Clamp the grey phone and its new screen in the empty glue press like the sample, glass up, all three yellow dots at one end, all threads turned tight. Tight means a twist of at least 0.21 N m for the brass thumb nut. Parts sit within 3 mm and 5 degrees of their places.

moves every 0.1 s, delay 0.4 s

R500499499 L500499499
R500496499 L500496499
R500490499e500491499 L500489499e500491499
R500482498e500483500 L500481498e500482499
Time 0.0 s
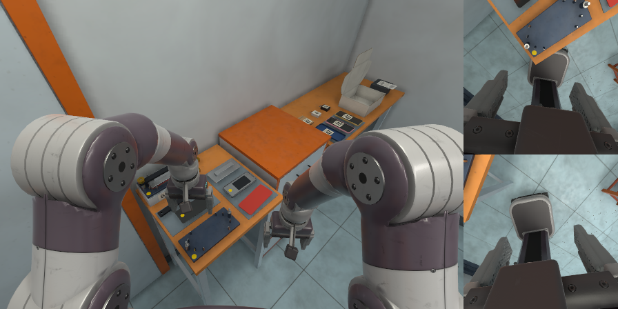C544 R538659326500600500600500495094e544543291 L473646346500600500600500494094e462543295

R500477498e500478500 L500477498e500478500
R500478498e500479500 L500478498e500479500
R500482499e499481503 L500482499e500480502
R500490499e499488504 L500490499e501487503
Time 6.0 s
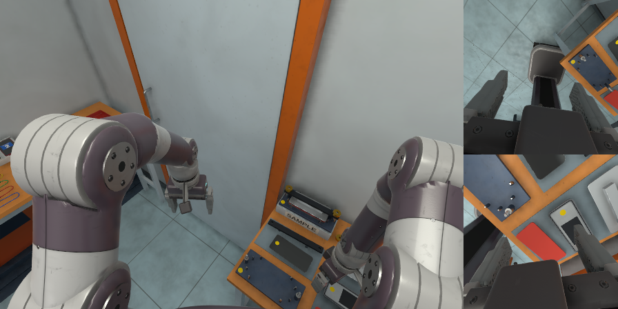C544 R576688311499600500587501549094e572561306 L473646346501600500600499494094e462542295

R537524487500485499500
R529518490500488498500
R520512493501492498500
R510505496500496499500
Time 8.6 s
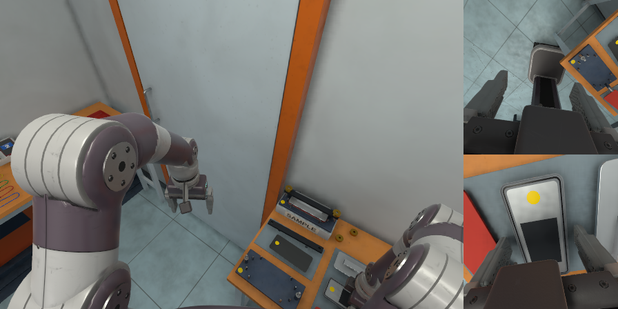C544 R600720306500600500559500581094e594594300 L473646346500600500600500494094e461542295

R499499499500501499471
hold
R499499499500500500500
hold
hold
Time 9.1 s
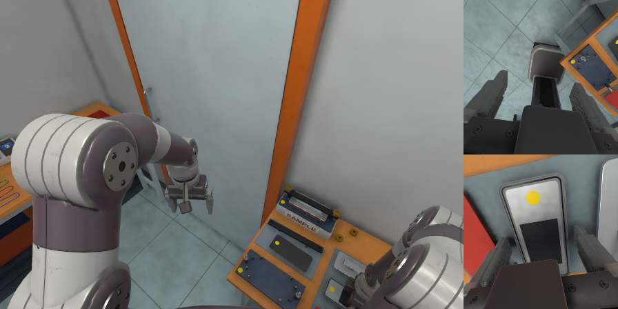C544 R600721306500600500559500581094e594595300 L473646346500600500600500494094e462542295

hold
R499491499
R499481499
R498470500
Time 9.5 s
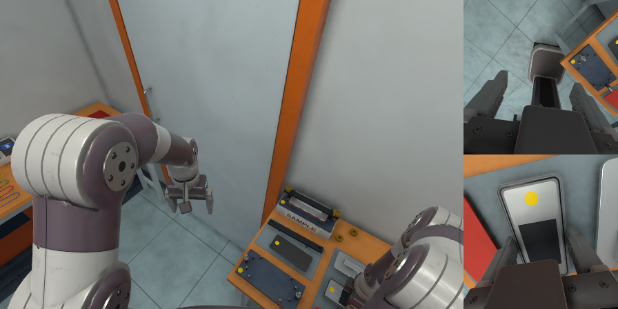C544 R600721306501600500560500580074e593596299 L473646346500600500600500494094e462542295

R494461500
R484457502
R473460505
R461471508
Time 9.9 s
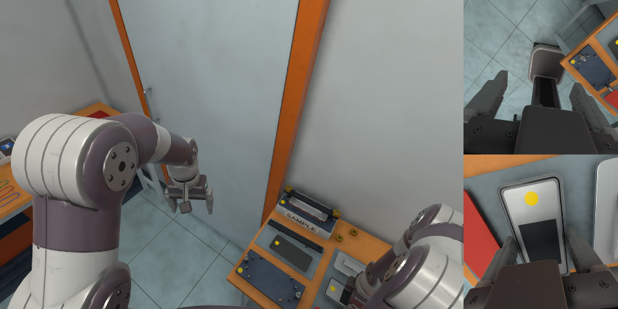C544 R600717306501600500560499580074e593592299 L473646346500600500600500494094e461542295

R452483510
R448493510
R447498510
R447500510
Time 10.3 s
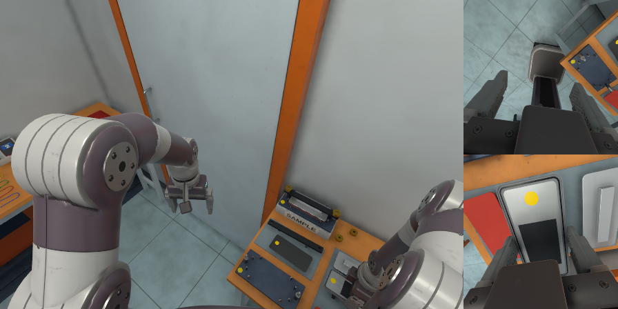C543 R592699308501600500560499580074e583573301 L473646346500600500600500495094e461542295

R448501510
R448501510500499501500
R448501510
R450501510
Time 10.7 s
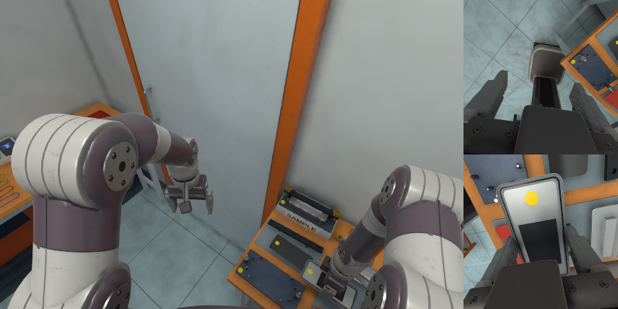C544 R574696313501600500560499580074e569571303 L473646346500600500600500495094e462542295

R454502508
R465509505
R477518503501500501500
R489529500e490529508 Le500499500
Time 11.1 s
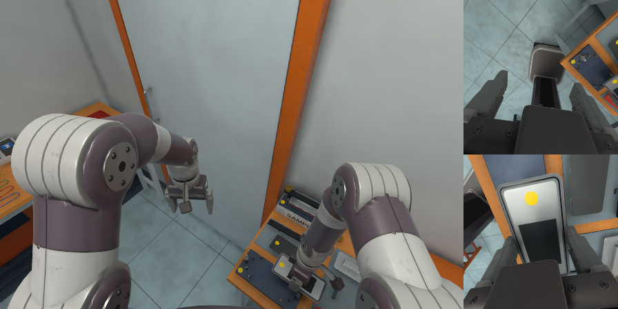C544 R552696318501600500559499581074e551571306 L473646346500600500600500494094e462542295

R497535498e497535502 Le500498501
R501530497e500531500 Le500498501
R501521498e501522499 Le500499502
R500511499
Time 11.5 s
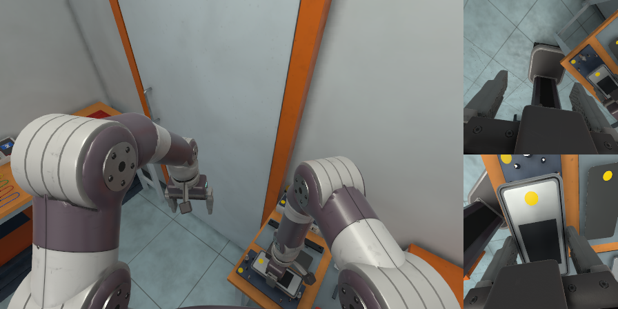C544 R537700321500600500559500581074e539575311 L473646346500600500600500494094e462542295

hold
hold
hold
R500499500
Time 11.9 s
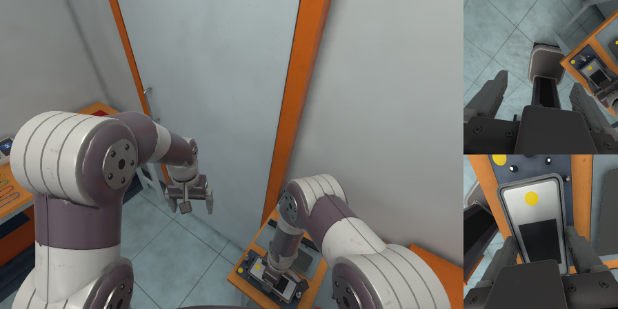C544 R536714321500600500559500581074e538588312 L473646346500600500600500494094e462542295

R499499502
R498500503
R498500504
R498501503
R499503501
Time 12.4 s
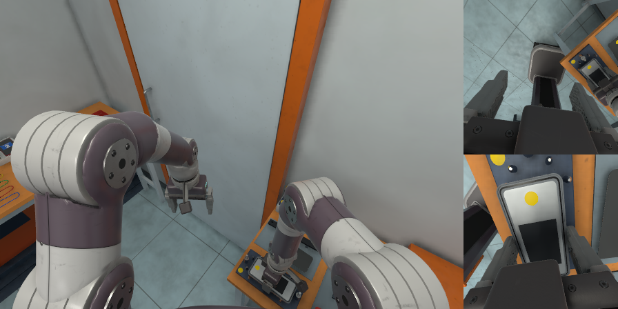C544 R536714322500600501559500581074e538588312 L473646346500600500600500494094e462542296

R499504500
R500504499
R500503499
R500504499
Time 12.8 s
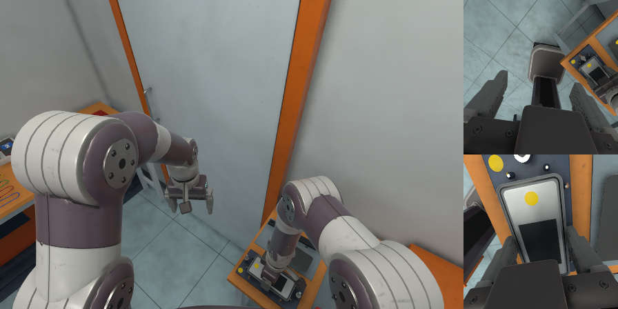C544 R535714323500600500559500581074e538589313 L473646346500600500600500494094e462542295

R500504499
R500504499
R500504499
R500504499
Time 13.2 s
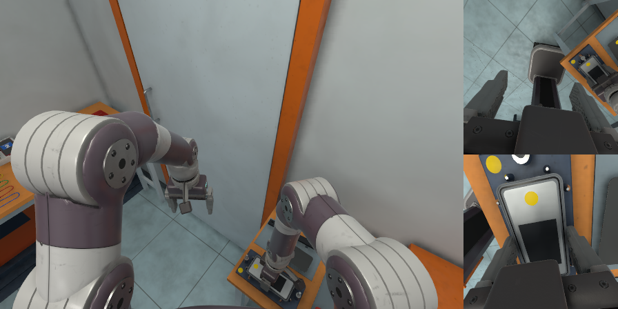C544 R535717323500600500559500581074e537591314 L473646346500600500600500494094e462542295

R500503498
R500503498
hold
hold
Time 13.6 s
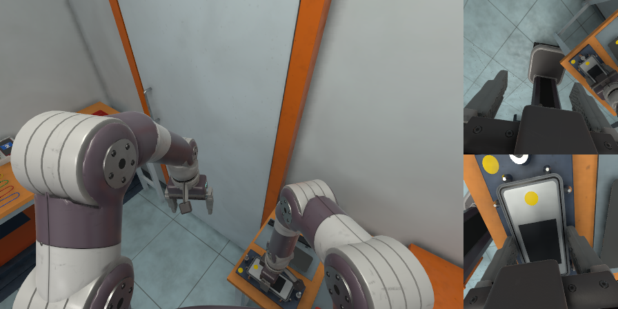C544 R535719324500600500559500581074e537593314 L473646346500600500600500494094e462542295

R500500499500500500511
hold
hold
hold
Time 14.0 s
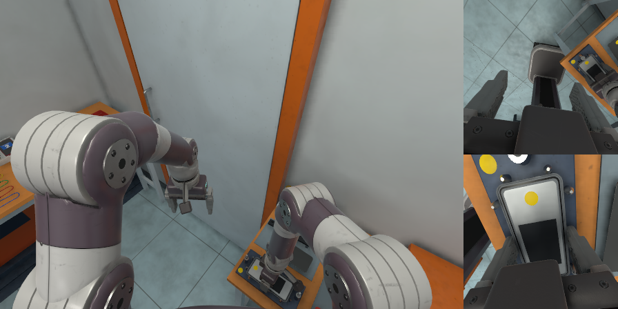C544 R535720323500600501559500581074e537595314 L473646346500600500600500494094e462542295

R501499499
hold
R500499499
hold
hold
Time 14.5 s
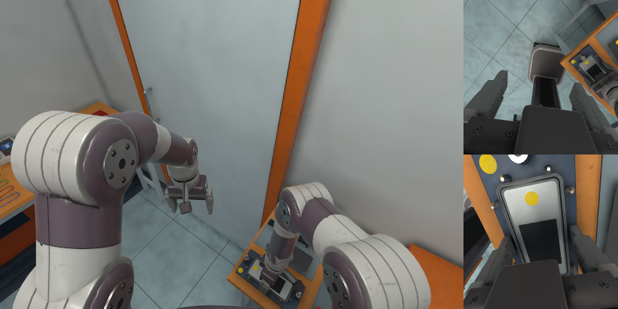C544 R535720324500600500559500581085e537595314 L473646346500600500600500494094e462542296

R500491500
R503482501
R512478507e510480505 Le500500499
R523480514500501500500e519481515 Le500501499
R535486523e529487524 Le500502500
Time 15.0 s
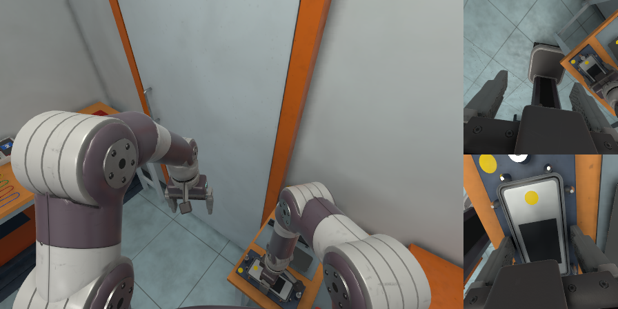C544 R535719323500600500559500581085e537594314 L473646346500600500600500494094e462542295

R543492529499502500500e536493528 Le500502500
R544495529e538496527 Le500502499
R541495527500502500500e535496521 Le500502499
R532495521e527498511 Le500502499
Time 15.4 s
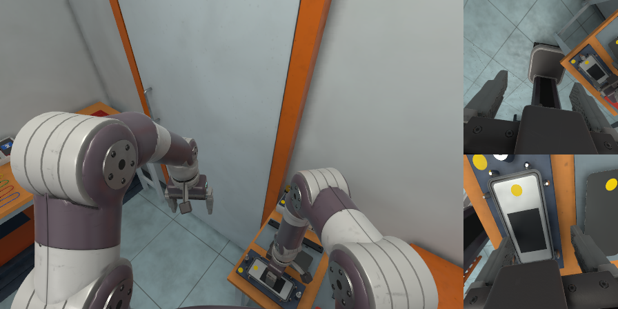C543 R542711328500600501559499580085e542587317 L473646346500600500600499494094e462542296

R522496515
R511497508
hold
hold
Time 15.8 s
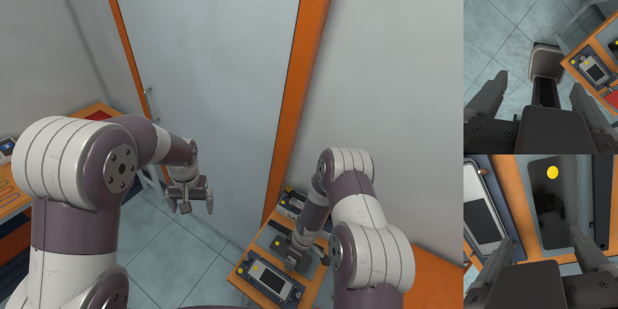C544 R560710339500600500561500579085e559584329 L473646346500600500600500494094e461543294

hold
R497503503500500500495
R493508506
R489514509
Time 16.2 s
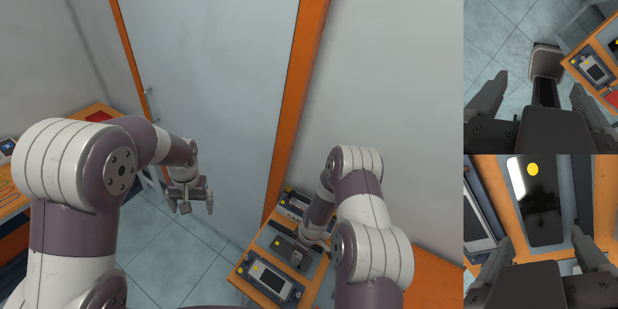C544 R563709342500600500561500579085e561584330 L473646346500600500600500494094e462543294

R488518511
R491519508
R495517504
R498513500501501500500
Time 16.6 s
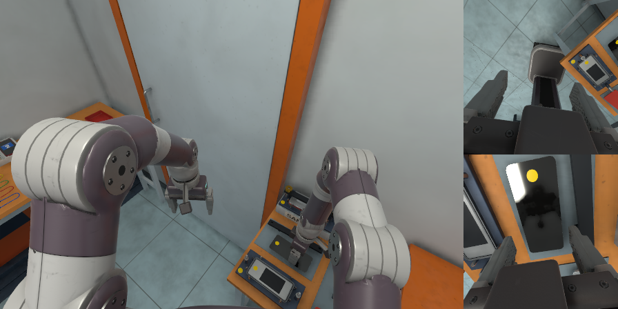C544 R560713345500600500561500579080e559588332 L473646346500600500600500494094e462543295

R500508499
R500504499
hold
hold
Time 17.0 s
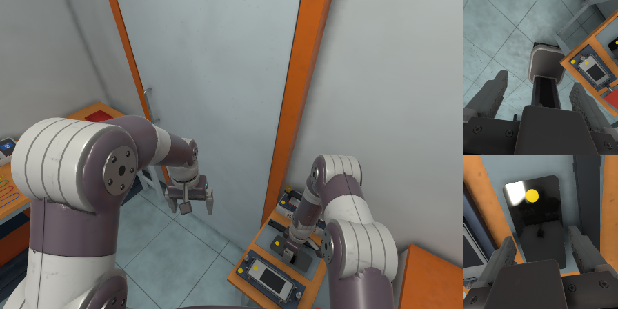C544 R558720347500600500562500579080e557595334 L473646346500600500600500494094e462543294

R500499499500500500483
hold
hold
hold
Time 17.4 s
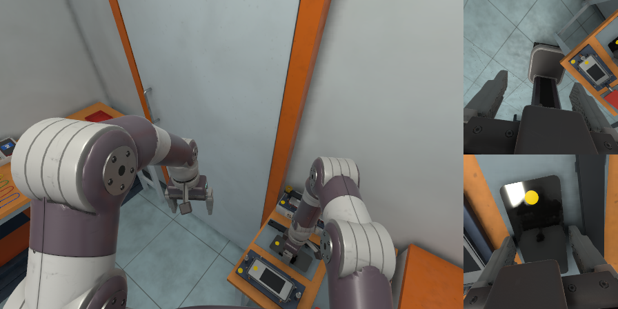C544 R558721347500600500562500578080e557597335 L473646346500600500600500494094e462543294

hold
R500499499500500500493
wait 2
R499491499
R499482499
R496472496
R492465491
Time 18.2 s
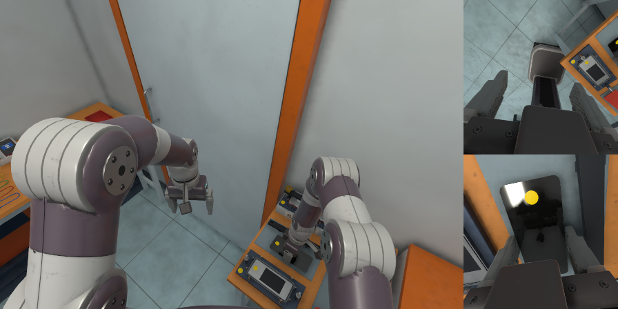C544 R558721347500600500562500578069e557597334 L473646346500600500600500494094e462543294

R483466481500499500500
R475472472500498500500
R472484469
R473493470499499500500
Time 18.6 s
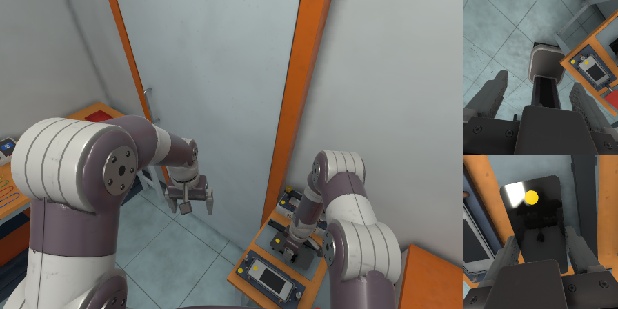C544 R557713346500600501562499578069e556590333 L473646346500600500600500494094e462543294

R475499470499498500500
R474502470
R476508472500498500500
R483518480
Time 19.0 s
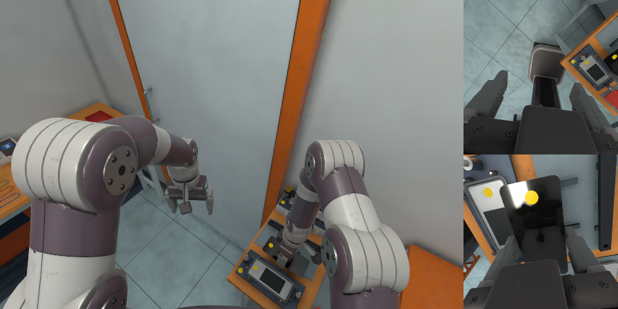C544 R547703335500600501561499579069e549578328 L473646346500600500600500494094e462543295

R491524488
R497522495
R500516498
R501508499
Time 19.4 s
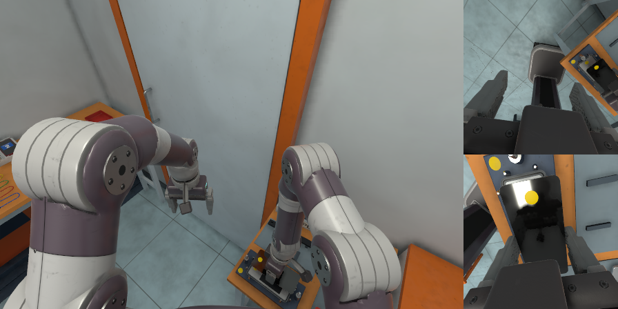C544 R537706324501600501559499581069e538579326 L473646346500600500600500494094e462543295

hold
hold
hold
R499499500
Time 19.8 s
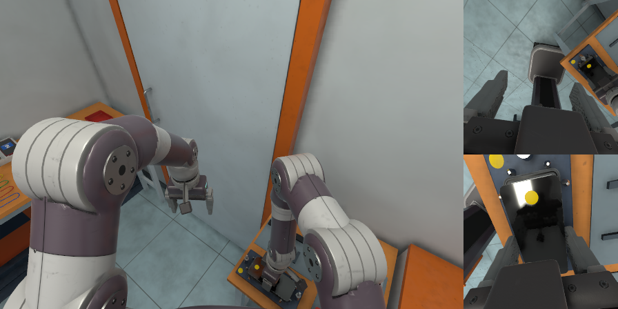C544 R536715322500600500559499581069e534589328 L473646346500600500600500494094e462543294

R499500502
R498501502
R498502502
R499503501
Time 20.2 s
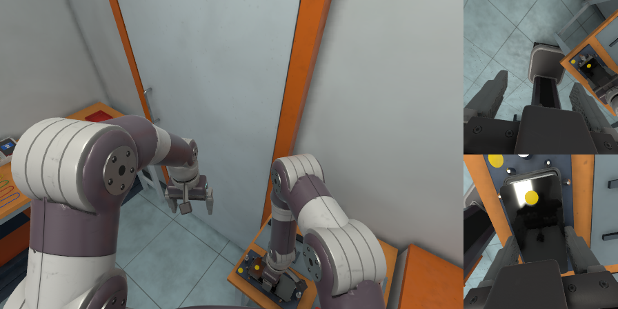C544 R536715322500600501558499581069e534589329 L473646346500600500600500494094e462543295

R500504499
R500504499
R500504499
R500504499
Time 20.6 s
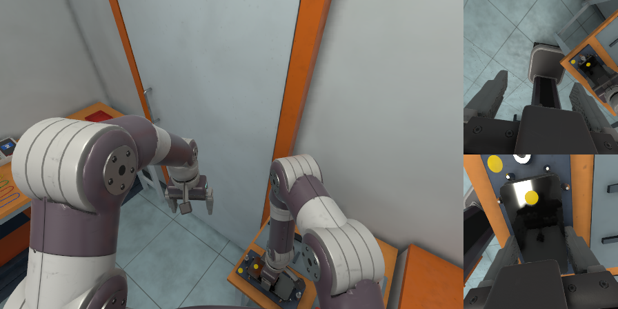C544 R535716323500600501558499581069e534590329 L473646346500600500600500494094e462543294

R500503499
hold
R500500499
R500500499500500500512
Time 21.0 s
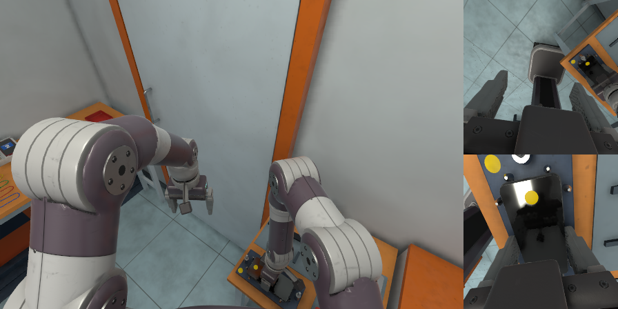C544 R535718323500600501558499581069e533592329 L473646346500600500600500494094e462543294

hold
hold
hold
hold
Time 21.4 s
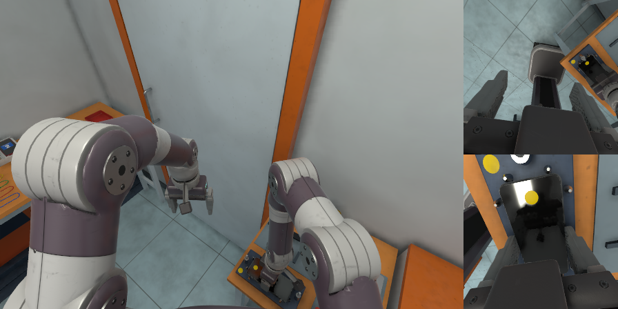C544 R535719323500600501558499581070e533593330 L473646346500600500600500494094e462543294

hold
R501491498
R504483496
R514483488500499500500
R526487478
R536492471500498500500
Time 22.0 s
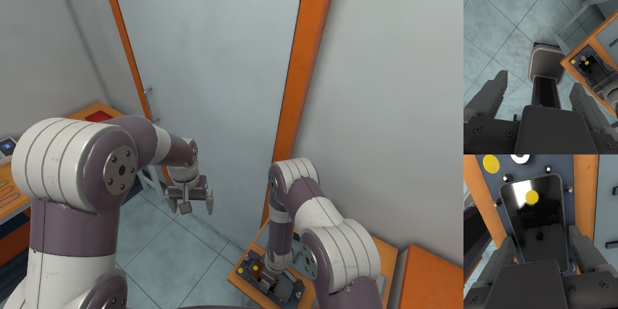C544 R535717323500600501558499581081e533592329 L473646346500600500600500494094e462543294

R540495468500498500510
R542496466500498500500
R542497465500498500500
R542497465500498499500
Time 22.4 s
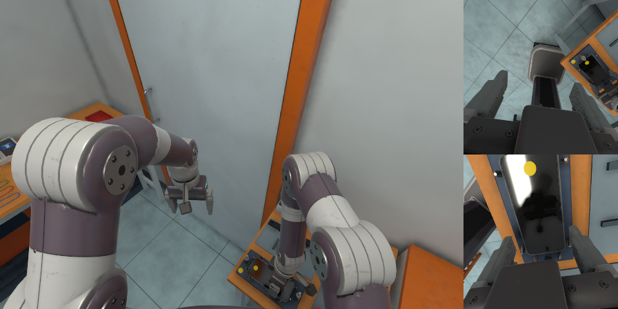C544 R543712317500600501557499582081e540587329 L473646346501600500600499494094e462543295

R542497465500498499500
R542497465500498499500
R542497466499498498500
R540497468499498498500
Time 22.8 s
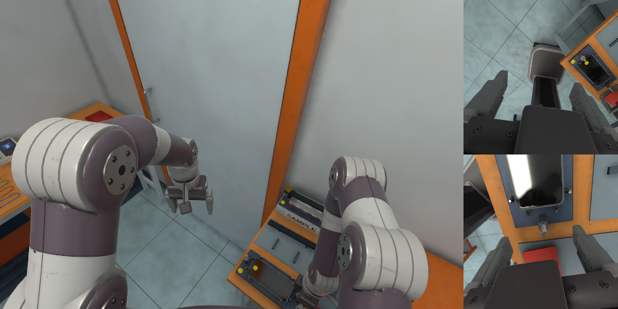C544 R560711303499600501555500584091e564589326 L473646346501600500600499494094e462543295

R536497471
R527498478499499499500
R519498485
R509499492
